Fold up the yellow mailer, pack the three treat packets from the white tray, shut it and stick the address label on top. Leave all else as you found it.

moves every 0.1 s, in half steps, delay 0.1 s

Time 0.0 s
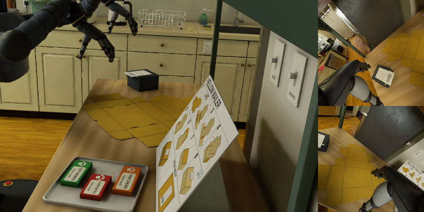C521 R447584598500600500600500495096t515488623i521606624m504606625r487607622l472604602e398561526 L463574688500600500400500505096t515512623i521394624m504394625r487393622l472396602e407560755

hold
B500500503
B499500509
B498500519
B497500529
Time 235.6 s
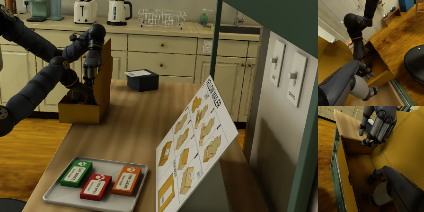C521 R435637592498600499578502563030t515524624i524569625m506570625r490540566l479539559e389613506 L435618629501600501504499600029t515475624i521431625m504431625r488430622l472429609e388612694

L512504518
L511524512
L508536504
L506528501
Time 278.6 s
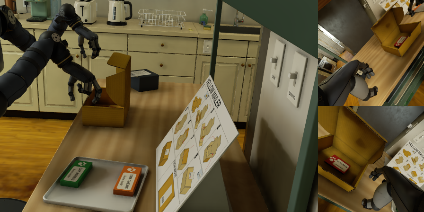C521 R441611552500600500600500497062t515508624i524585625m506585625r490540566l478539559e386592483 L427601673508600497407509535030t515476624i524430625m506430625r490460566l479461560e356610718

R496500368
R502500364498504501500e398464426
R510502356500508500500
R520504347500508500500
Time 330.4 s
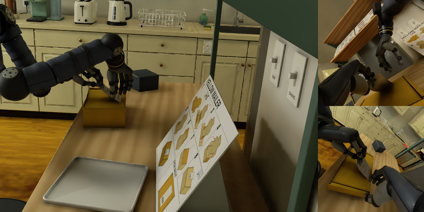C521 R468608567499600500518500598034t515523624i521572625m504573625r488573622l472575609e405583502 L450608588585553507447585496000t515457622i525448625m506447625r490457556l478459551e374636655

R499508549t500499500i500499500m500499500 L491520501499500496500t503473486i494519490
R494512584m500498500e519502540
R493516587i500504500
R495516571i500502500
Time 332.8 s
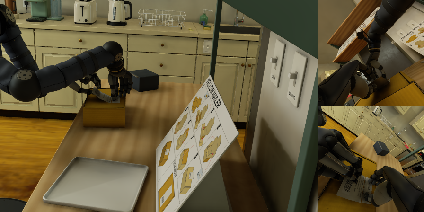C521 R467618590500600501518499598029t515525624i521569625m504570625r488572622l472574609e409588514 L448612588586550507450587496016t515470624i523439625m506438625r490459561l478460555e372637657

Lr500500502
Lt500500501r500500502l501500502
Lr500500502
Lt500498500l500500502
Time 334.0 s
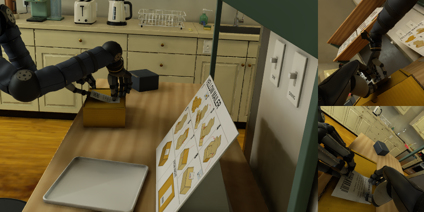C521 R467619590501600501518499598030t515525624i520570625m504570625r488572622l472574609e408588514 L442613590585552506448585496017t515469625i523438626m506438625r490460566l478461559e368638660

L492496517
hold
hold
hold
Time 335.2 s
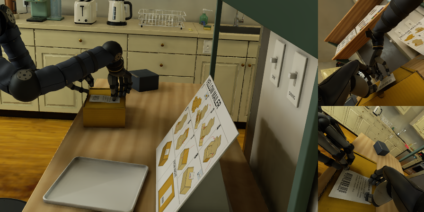C521 R467618590501600500518499598030t515525624i521571625m504569625r488572622l472574609e409588514 L440613595582557503443582498017t515469625i523438626m506438625r490460566l478461560e368637668

R499510498 L516456603502532539500t500523499i500477499m500477500e510468594
R497502499 L513464595503528537500t500520500i500480500m500480500e519456593
R488498496 L512470593506524537500e531436604
R473498496 L509474600510522539500
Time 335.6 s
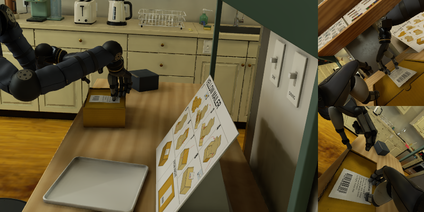C521 R466618590500600500518500598031t515524624i521571625m504570625r488572622l472574609e408588513 L443604616561578489423562514064t515492625i524413625m506413626r490460566l478461560e372627690

R463500496t500499500m500502500 L509476607511520541500
R460500498t500499500 L507480608511518541500
R470504498m500501500 L502486607510516537500
R484514498 L492492604508512530500
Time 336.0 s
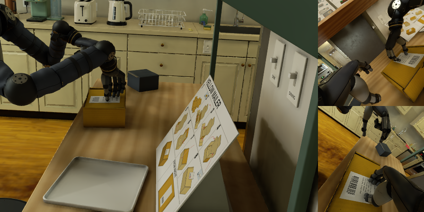C521 R458618590500600500518500598034t515523625i521571625m504572625r488572622l472574609e405590508 L443600640534593490412536530070t515495625i524411626m506411626r490460566l478461560e372609711

R494516499 L476498600508506526500
L459504597506502523500
R497510499 L446506592506500520500e415450557
R496500498t502499500 L435508587508498519500e407460545
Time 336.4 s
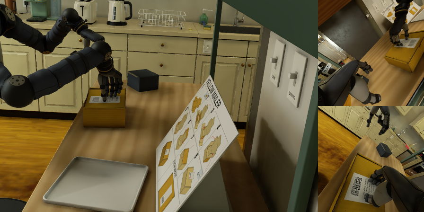C521 R458619589501600500518499598034t514523624i521571625m504571625r488572622l472574609e405590508 L438600660518598493409519535070t515495625i524411626m506411626r490460566l478461560e362600723

R486496497 L446506563507500514500e430474528
R473496496 L473504528503500508500e468490509
R463498496
R462500497
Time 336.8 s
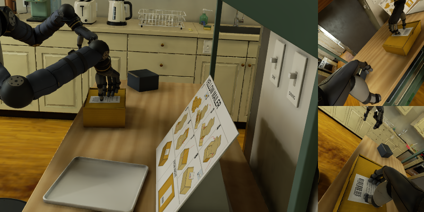C521 R453618589500600500518500598035t515522624i521571625m504572625r488572622l472574609e403591505 L427601673509600497407509536070t515495625i524411626m506411626r490460566l478461560e347594729

R469506497t499501500
R483516499e492502488
R494516499
R499514498
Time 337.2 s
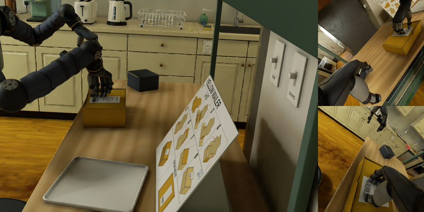C521 R448619589500600500518500598034t515522624i521571625m504571625r488572622l472574609e402591502 L427601673508600497407509535070t515495625i524411626m506411626r490460566l478461560e347594729

Rt501500500
hold
R500502500
R500484500
R501462483
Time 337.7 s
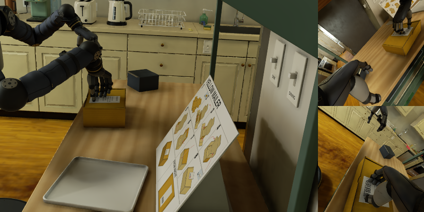C521 R448619589500600500518500598034t515522624i521571625m504571625r488572622l472574609e402591502 L427601673508600497407509535070t515495625i524411626m506411626r490460566l478461560e347594729

R502446456
R499456452 L497498499
R499480474
hold
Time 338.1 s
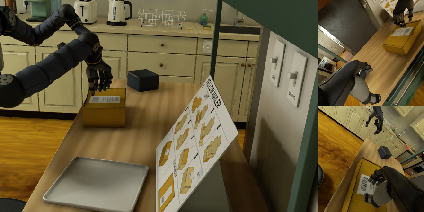C521 R448610581500600500518500598034t515522624i521571625m504572625r488572622l472574609e401587498 L427601673508600497407509535070t515495625i524411626m506411626r490460566l478461560e347594729

R501500502
hold
hold
hold
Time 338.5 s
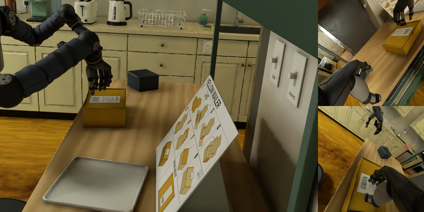C521 R448610581500600500518500598034t515522624i521571625m504572625r488572622l472574609e401586498 L427601673508600497407509535070t515495625i524411626m506411626r490460566l478461560e347594729

L499498498
R500500500 L497498499
hold
R499500498
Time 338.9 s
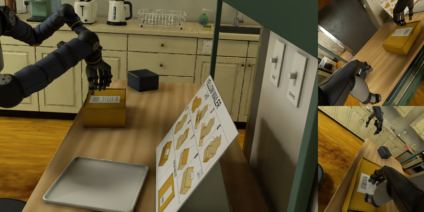C521 R448610581500600500518500598034t515522624i521571625m504572625r488572622l472574609e401586498 L427600673508600497407509536070t515495625i524411626m506411626r490460566l478461560e347594729

hold
R499500498t500498500i500503500m500502500r500502500l500502500
R502486467503514498500t500489500i500511500m500510500r500510500l500510500
R503466421509536496500t500481500i500519500m500518500r500518500l500518499
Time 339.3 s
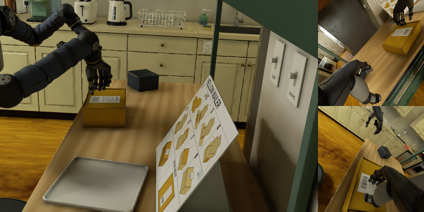C521 R448609580500600500519500598036t515521624i521573625m504573625r487573622l472575609e399586495 L426601673508600497407509535070t515495625i524411626m506411626r490460566l478461560e347594729

R501460393513548494500r500515500 L498498497
R497466391514550493500r500509500
R494476398511548495500
R490488406506546498500
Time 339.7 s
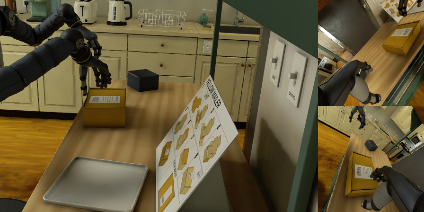C521 R448601558506599509552489585071t515504624i521590625m504590625r487590622l472592608e382584477 L426600672508600497407509536070t515495625i524411626m506411626r490460566l478461560e347594729

R479496408503546501500
R465500408499544503500
R447500410498544504500
R434500412498544504500
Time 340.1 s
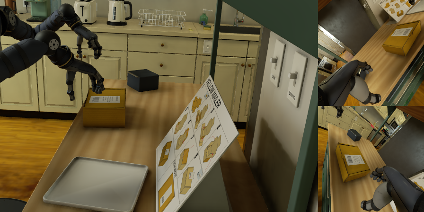C521 R443601538509599508578488562072t515503624i521590625m504590625r487590622l472592608e362577464 L426600673508600497407509535070t515495625i524411626m506411626r490460566l478461560e347594729

R423500414498542504500
R414498418496542505500
R436498444497530502500
R473500477498512501500
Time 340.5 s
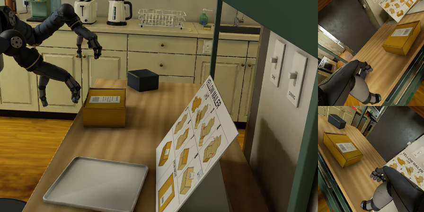C521 R426600519508600503594491534072t515503624i521590625m504590625r487590622l472592608e335559458 L426600673508600497407509536070t515495625i524411626m506411626r490460566l478461560e347594729

hold
hold
hold
hold
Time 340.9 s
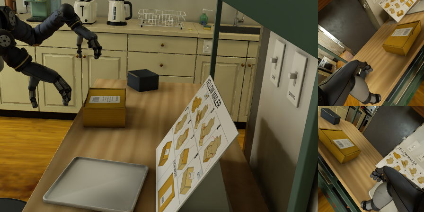C521 R424601518508600503594492532072t515503624i521590625m504590625r487590622l472592608e335558458 L427601673508600497407509535070t515495625i524411626m506411626r490460566l478461560e347594729

hold
R500498500
hold
hold
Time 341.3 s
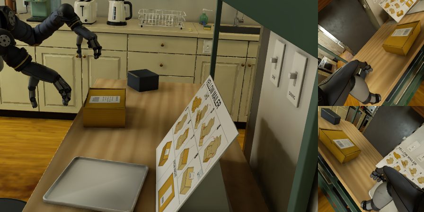C521 R424600518508600503594492532072t515503624i521590625m504590625r487590622l472592608e335558458 L426600673508600497407509535070t515495625i524411626m506411626r490460566l478461560e347594729

hold
hold
hold
hold
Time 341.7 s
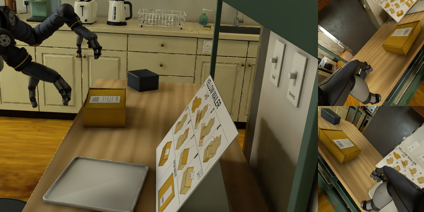C521 R424600518508600503594492532072t515503624i521590625m504590625r487590622l472592608e335558458 L426600673508600497407509535070t515495625i524411626m506411626r490460566l478461560e347594729

hold
hold
hold
hold
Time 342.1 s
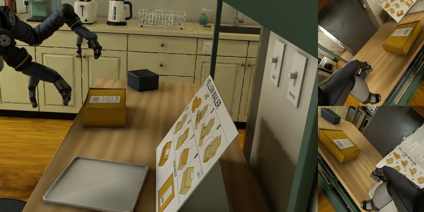C521 R424600518508600503594492532072t515503624i521590625m504590625r487590622l472592608e335558458 L426600673508600497407509535070t515495625i524411626m506411626r490460566l478461560e347594729

hold
hold
hold
hold
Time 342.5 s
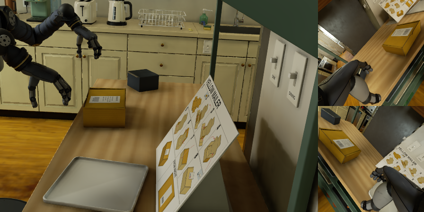C521 R424600518508600503594492532072t515503624i521590625m504590625r487590622l472592608e335558458 L426600673508600497407509535070t515495625i524411626m506411626r490460566l478461560e347594729

done
